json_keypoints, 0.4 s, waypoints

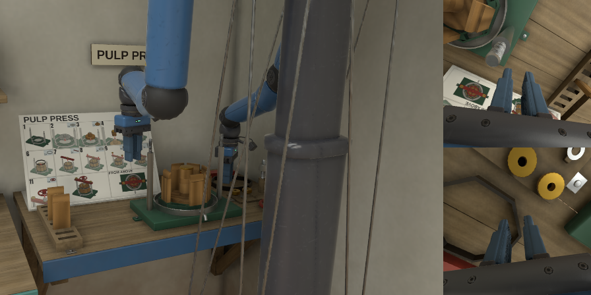R 510 -226 784, -1 1 -100, -68 73 1, 22. L 433 158 923, 0 0 -100, -26 96 0, 18. Base. Camera -803 650 1270, 82 -53 -23, -53 -85 5
{"right": {"points": [510.2, -226.8, 904.4, 523.8, -241.2, 784.3, 495.3, -210.7, 784.6]}, "left": {"points": [433.5, 158.5, 1042.9, 428.4, 176.1, 922.9, 438.4, 139.7, 923.0]}, "base": [0.0, 0.0, 0.000]}

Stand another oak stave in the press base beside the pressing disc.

{"right": {"points": [510.3, -226.7, 904.4, 523.8, -241.2, 784.2, 495.3, -210.6, 784.6]}, "left": {"points": [408.3, 243.4, 1030.8, 416.5, 260.3, 910.8, 399.7, 226.6, 910.8]}}
